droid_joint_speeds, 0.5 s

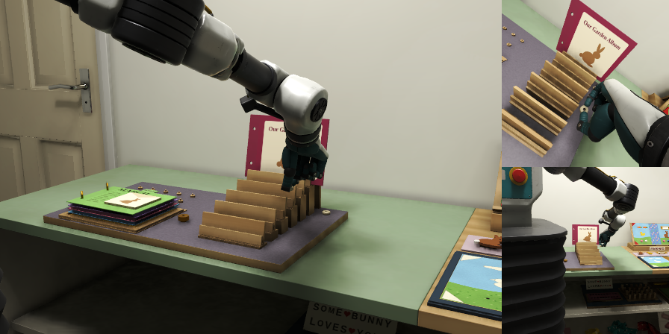R joints -14 68 74 94 -36 -17, 366 -615 108, 3 19 -98, 99 -15 1, 4, tips 18 32 107, 18 59 108, 7 44 68, -10 41 61, -21 40 55. Torso joints 432. Base. Camera -675 -757 400, 95 20 -23, 20 -98 -1

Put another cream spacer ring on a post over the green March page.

[-0.16, -0.15, 0.74, -0.88, -0.01, 0.81, 0.99, 0.000, 0.000, 0.000, 0.000, 0.000, 0.000, 0.000, 0.000, 0.000, 0.000, 0.000, 0.000, 0.000, 0.000, 0.000, 0.000, 0.000, 0.000, 0.000]
